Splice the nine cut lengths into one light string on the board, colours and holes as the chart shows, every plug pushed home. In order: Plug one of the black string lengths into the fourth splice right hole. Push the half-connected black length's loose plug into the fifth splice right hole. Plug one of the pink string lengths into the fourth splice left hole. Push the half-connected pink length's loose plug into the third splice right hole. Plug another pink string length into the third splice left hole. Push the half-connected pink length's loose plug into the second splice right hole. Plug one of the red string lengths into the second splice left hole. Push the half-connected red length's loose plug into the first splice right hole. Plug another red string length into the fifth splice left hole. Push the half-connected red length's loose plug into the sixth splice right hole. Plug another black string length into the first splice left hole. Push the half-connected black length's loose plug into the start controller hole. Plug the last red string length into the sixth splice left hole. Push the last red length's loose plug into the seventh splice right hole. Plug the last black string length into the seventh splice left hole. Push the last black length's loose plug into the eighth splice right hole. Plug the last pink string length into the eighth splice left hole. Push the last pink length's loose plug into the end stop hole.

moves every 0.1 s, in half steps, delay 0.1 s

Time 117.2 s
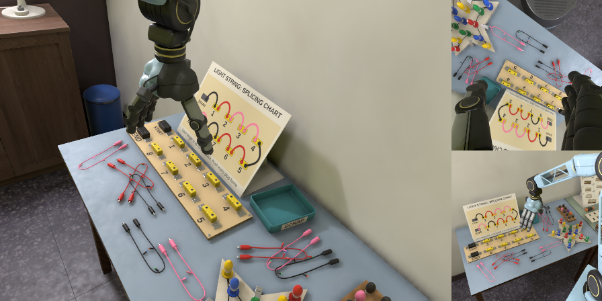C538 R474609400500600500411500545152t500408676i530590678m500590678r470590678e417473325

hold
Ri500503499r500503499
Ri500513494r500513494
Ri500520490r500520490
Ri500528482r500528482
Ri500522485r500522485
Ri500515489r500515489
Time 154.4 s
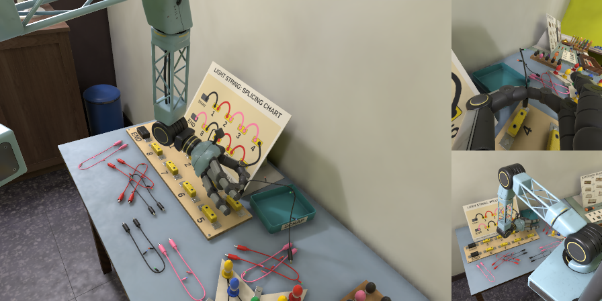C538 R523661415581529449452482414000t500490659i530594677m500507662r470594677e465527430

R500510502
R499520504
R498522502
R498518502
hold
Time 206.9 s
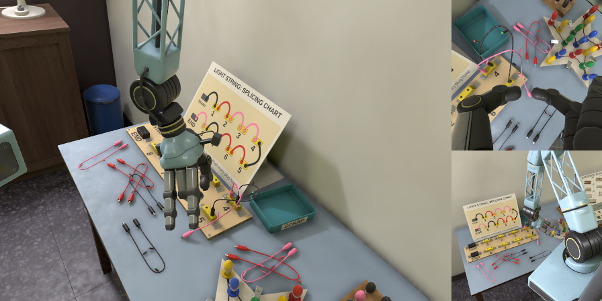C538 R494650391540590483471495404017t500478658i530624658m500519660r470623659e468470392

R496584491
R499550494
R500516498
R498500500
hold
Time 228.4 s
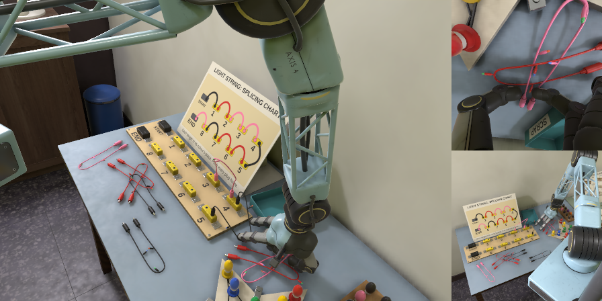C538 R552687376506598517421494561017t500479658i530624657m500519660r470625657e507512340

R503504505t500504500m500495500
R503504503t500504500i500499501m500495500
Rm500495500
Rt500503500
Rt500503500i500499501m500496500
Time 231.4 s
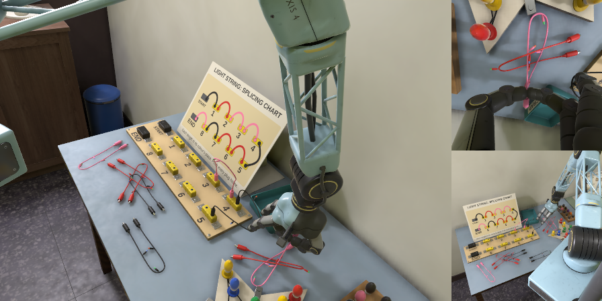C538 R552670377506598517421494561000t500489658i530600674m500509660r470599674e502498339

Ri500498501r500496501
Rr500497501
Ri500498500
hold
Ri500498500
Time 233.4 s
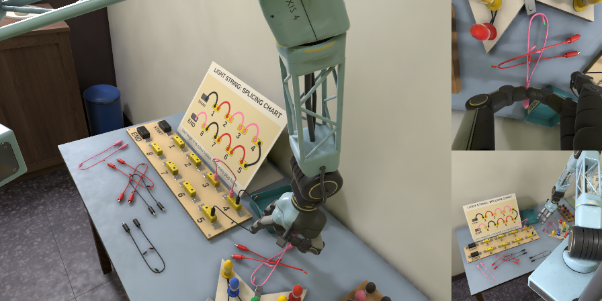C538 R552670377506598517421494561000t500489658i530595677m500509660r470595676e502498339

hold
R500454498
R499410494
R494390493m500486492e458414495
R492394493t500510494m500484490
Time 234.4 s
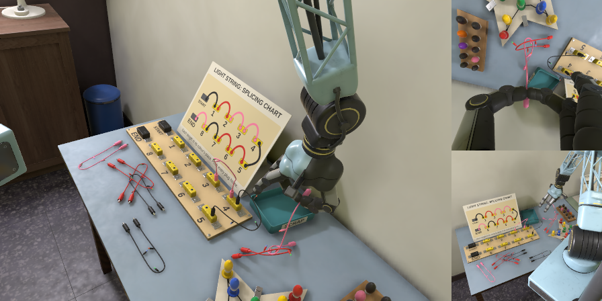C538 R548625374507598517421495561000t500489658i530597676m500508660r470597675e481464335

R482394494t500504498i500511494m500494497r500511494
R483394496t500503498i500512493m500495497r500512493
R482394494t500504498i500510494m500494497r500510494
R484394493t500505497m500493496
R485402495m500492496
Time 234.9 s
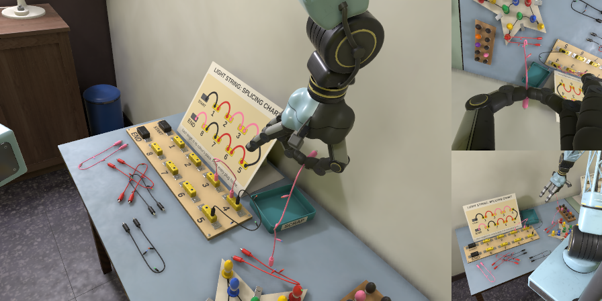C538 R544600372507598517421495561000t500489658i530611667m500509660r470611667e466449333

R489440498m500492495
R496480499t500506496m500491494
Rm500490494r500499500
Rt500507496i500499500m500489494r500499501
Ri500499501r500499501
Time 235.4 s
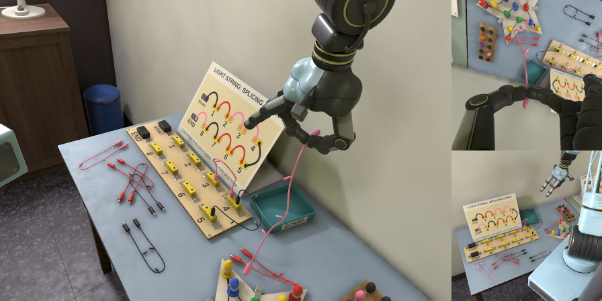C538 R542589372506598517421494561000t500489658i530613666m500509660r470612666e457442332

Rt500508495i500498501m500488493r500498501
Rm500487492
Rt500509495i500497501r500498501
Rt500509494i500498501m500486491r500499501
Ri500498502m500485491r500498502
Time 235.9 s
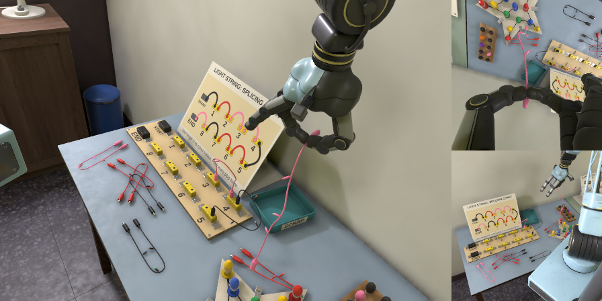C538 R542589372506598517421494561000t500489658i530609668m500509660r470610668e457443332

Rt500510494i500495503r500494504
Rt500508495i500492505m500487492r500492505
Ri500492505r500493504
Ri500491504r500494503
Ri500494503r500495502
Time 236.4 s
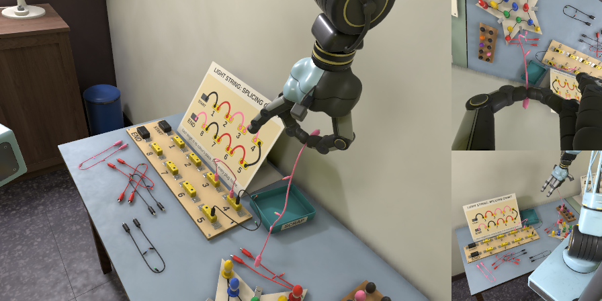C538 R542589372506598517421494561000t500490658i530602673m500509660r470602673e457443332

Ri500496502r500495502
Ri500498501r500495502
Ri500498501
hold
hold
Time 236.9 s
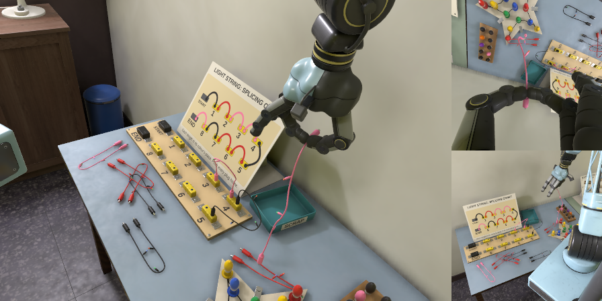C538 R542589372506598517421494561000t500490658i530596676m500509660r470596676e457443332

Ri500499500
hold
hold
hold
hold
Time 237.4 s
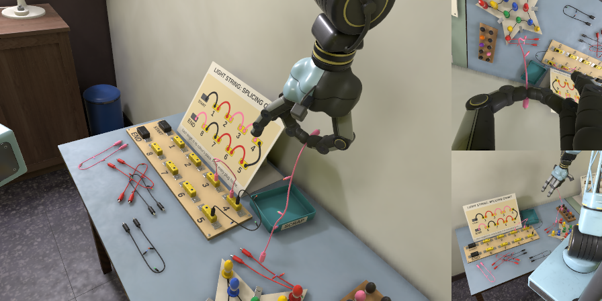C538 R542589372506598517421494561000t500490658i530594676m500509660r470595676e457443332

hold
hold
hold
hold
hold
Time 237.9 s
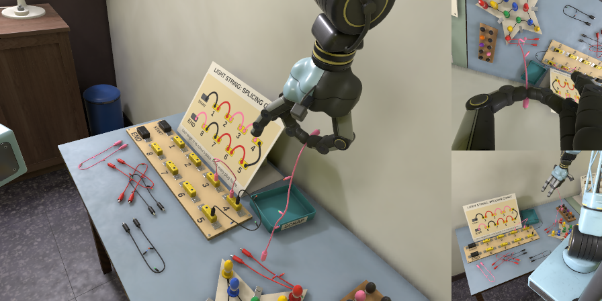C538 R542589372506598517421494561000t500490658i530594676m500509660r470595676e457443332

hold
hold
hold
hold
hold
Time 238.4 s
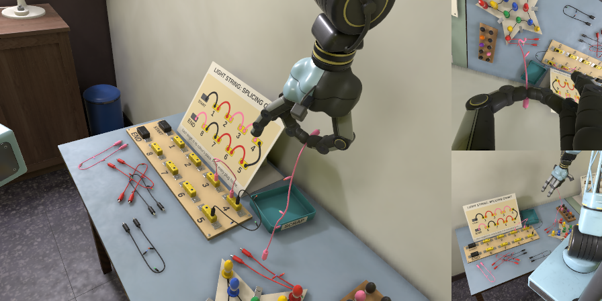C538 R542589372506598517421494561000t500490658i530594676m500509660r470595676e457443332

hold
hold
hold
hold
hold
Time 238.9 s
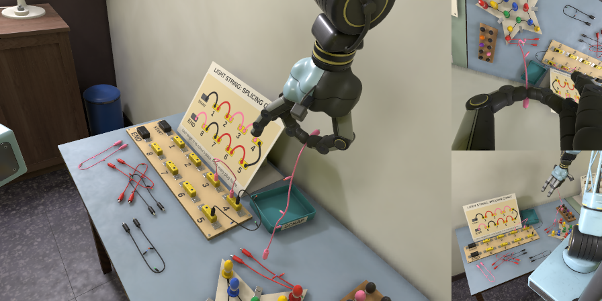C538 R542589372506598517421494561000t500490658i530594676m500509660r470595676e457443332

hold
hold
Rm500488493
Rt500507496i500502499m500489494r500501500
Rt500506496i500504498m500490494r500503499
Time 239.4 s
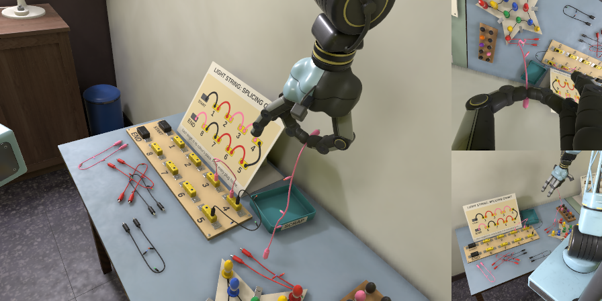C538 R542589372506598517421494561000t500490658i530594676m500509660r470595676e457443332

R500498502t500507496i500505498m500489494r500504498
R503476516494490493500i500503499m500488493
R506444538486478483500t500508495i500501500r500501500
R504424556478468476500m500487492
R499424564472462473500t500509494m500486491
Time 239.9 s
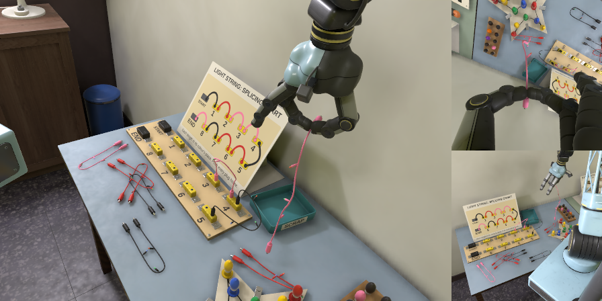C538 R544581377513598512414505551000t500489658i530599674m500509660r470599674e453440335

R490440557470462474500i500501499r500501499
R474456551470464476500i500503498m500485491r500503498
R458470542470466476500t500507495i500506497m500489493r500505497
R444482535469468480500t500505497i500508496m500493496r500508496
R437492530468468482500t500504498i500510494m500495497r500510494
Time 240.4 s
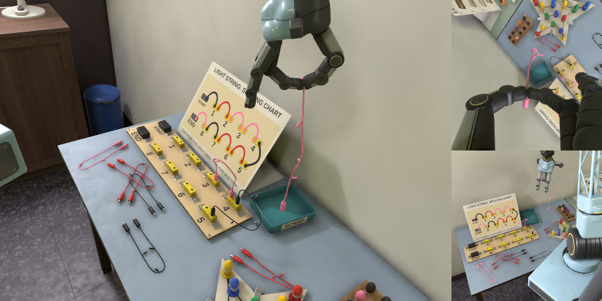C538 R536568391535593492407536511000t500489658i530604672m500509661r470604672e433431352

R433498529468470482500i500509494m500494497r500510494
R428502528466470483500t500504497i500507495m500493496r500507495
R422502527462470486500t500505497m500492496
R416502528458470485500m500491495
R413504531454468485500t500506496
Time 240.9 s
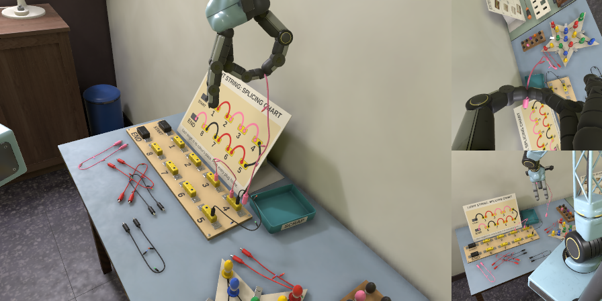C538 R519568397551583478415546474000t500489659i530613666m500509661r470613666e422428359

R409504534450468486500i500500501m500490494
R409504534448472487500t500507496i500499501m500489494r500499501e495512552
R409506532446474489500i500498502m500488493r500498501
R409510526447476491500t500508495r500498502
R407518516447480493500t500505497i500498501m500491495
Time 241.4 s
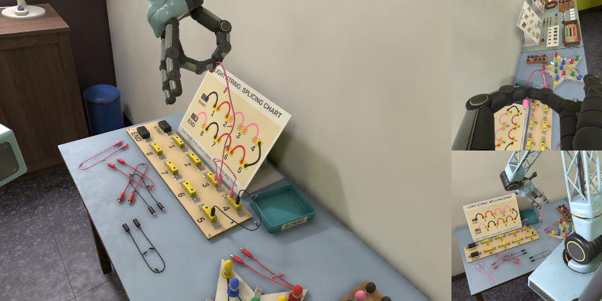C538 R495568405569561461434532433000t500489658i530613667m500509661r470612666e417430371

R406524508449482492500t500504498i500500499m500494497r500501500
R405536496452486494500i500503498r500502498
R405544488454488496500i500504497m500493496r500503498
R408550481456492497500t500505497r500502498
R416556481461494498500m500492495
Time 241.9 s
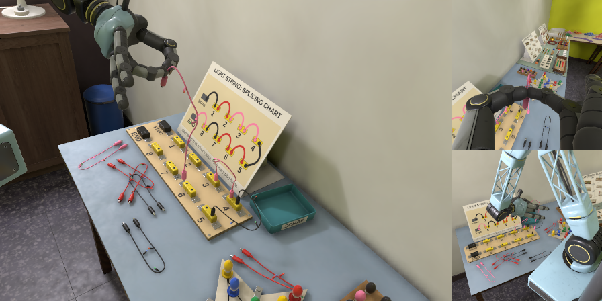C538 R470576405579538452448501415000t500489659i530614665m500509661r470615665e417440394

R433564484469496498500t500506496i500499500m500491494
R452572488477498499500i500499501m500490494r500499501
R474580491487500499500i500498502r500498501
R489586494494502501500t500504497m500494496r500498502e523586577
R497590497t500504498i500499501r500499500e524586566
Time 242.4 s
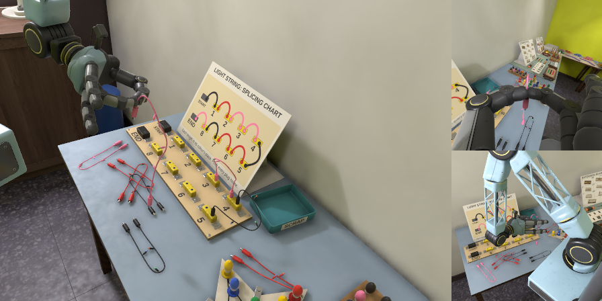C538 R456597402581525448450483415000t500489658i530613666m500509661r470613666e418466425

R500590500i500501499r500501499e519584559
R501588504t500504497m500492496e514586554
R504586509t500505497i500501499m500492495e512582548
R509584514m500491495e513582542
R515580523t500506496i500499501m500490494r500500501e514578536
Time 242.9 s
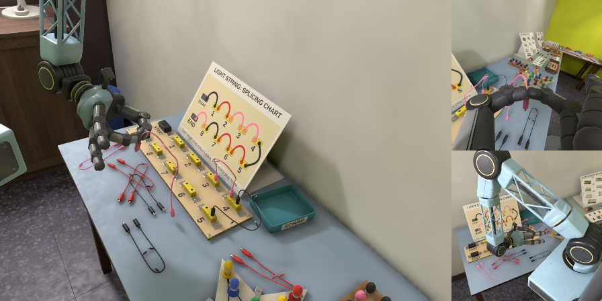C538 R457619403581525447450483415000t500489658i530614665m500509661r470614665e421485438

R519578533r500499501e513574530
R524572538t500507496i500498501m500489494e513566524
R534564542i500498501m500488493r500500499e516558517
R545556546t500507495i500498501r500498501e521552512
R556546549t500508495m500487492e526542505
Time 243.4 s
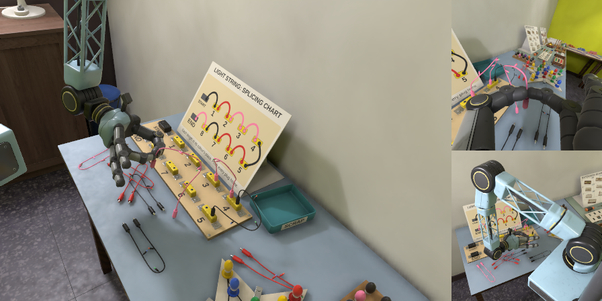C538 R464639413581525446449483416000t500490658i530612667m500509661r470613666e425505446

R565538556i500498501m500486492r500497502e527532500
R572530558t500509494i500498502m500485491r500497502e526530498
R573528556i500498502e526530498
R574528558t500510494i500498502m500484490r500497502e526532498
R574528558500496500500i500497502e526536498
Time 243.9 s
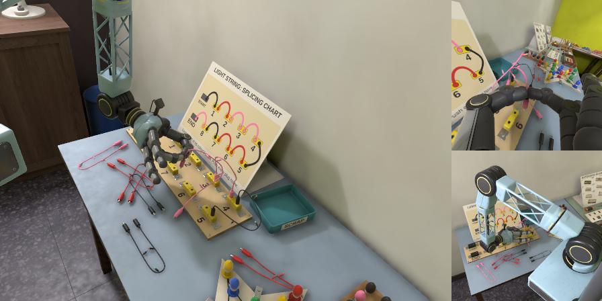C538 R482649428580526446449483416000t500490658i530610669m500509661r470610668e433516447

R574528558t500509494i500499501m500486491e526536496
R569530553t500507496m500489494
R559532547t500505497i500501499m500491495r500502499
R546538535t500504497i500504497m500492496r500503498
R529544522t500505497m500491495r500504497
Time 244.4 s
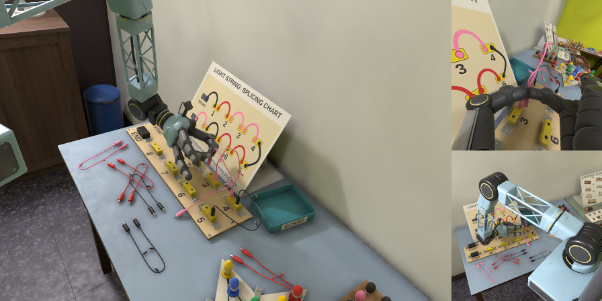C538 R500657442581525446449482416000t500490658i530608670m500509661r470609669e439527446

R515540511t500506496
R505522505m500490494
R500506502t500507496m500489494r500501500
Ri500499500m500488493r500500501
Rt500508495m500488492r500499501
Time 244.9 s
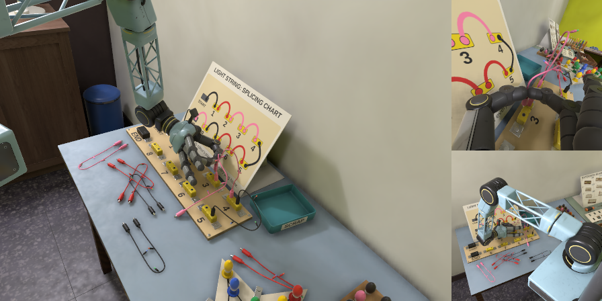C538 R503664444581525447450482415000t500489658i530612667m500509661r470613666e440536447

Ri500499501m500487492r500498501
Ri500499501m500486492r500499500
Rt500509494i500498501m500486491r500498501
Ri500497502m500485490
Rt500510494m500484490r500497502
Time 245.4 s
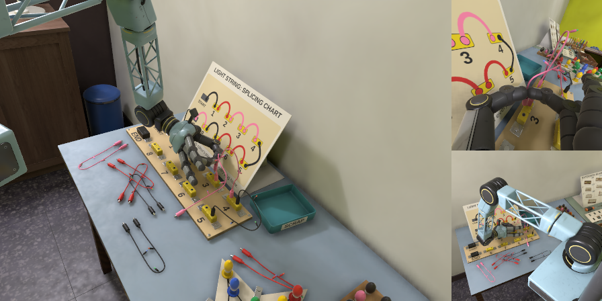C538 R503664444581526447450483415000t500490658i530609668m500509661r470610668e440536447

Ri500498501
Rt500511493i500498501m500483489r500497502
Ri500497501m500482489r500497502
Ri500496503r500495503
Rt500508495i500492504m500486492r500493504
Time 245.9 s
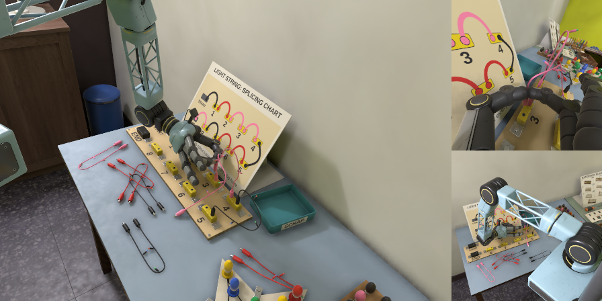C538 R503664444581526447450483415000t500490658i530606670m500509661r470607670e440536447

Ri500492504r500493504
Rr500493503
Ri500495502m500486491r500495502
Rr500496502
R497500503i500497502r500498501
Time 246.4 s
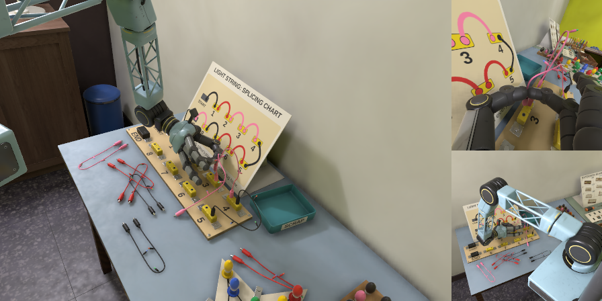C538 R503664444581526447450483415000t500490658i530597675m500509661r470597675e440536447

R489502506r500498501
R484506510
R486508509e497510503
R491506506e504508499
Re502504500
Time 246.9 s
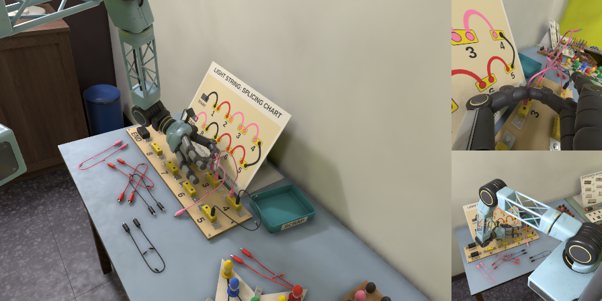C538 R500665446581525447450482415000t500490658i530595676m500509661r470595676e439537448

hold
hold
R500500500
hold
hold
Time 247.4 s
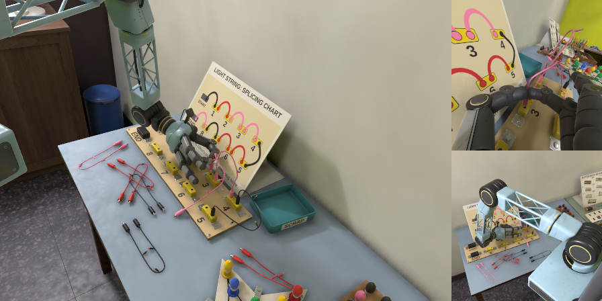C538 R500666446581526447450483415000t500490658i530595676m500509661r470595676e439537448

hold
hold
hold
R502502498
R501506496
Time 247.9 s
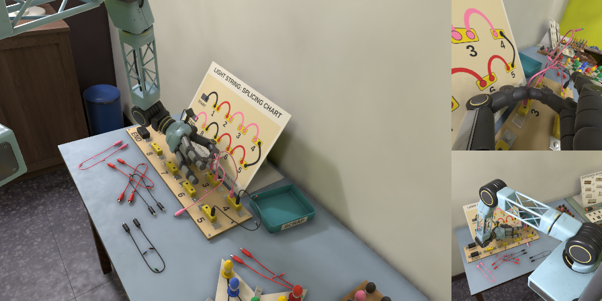C538 R500666446581526447450483415000t500490658i530595676m500509661r470595676e439538448

R503508493
R503506495
R501506496
R502506498
R502506498
